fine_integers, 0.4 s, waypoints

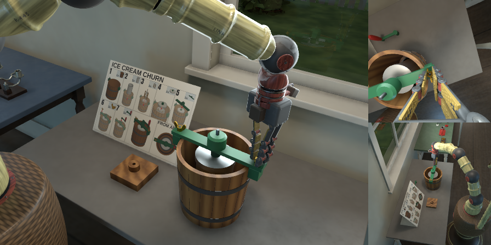R 461 -560 263, 0 0 -100, -39 -92 0, 15. Base. Camera -210 -704 809, 73 40 -56, 49 -87 2
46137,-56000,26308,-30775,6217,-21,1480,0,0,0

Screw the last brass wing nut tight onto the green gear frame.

46221,-56009,26308,-29475,10800,-5,4997,4,23,0
